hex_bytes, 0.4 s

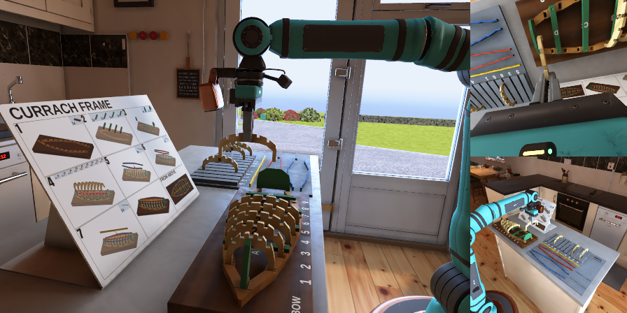R 35 130 764, 0 100 0, -21 0 -98, 5. Camera 309, 1 23 97, 100 -3 0

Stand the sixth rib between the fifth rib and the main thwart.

A05C1D8F6800800800FF7
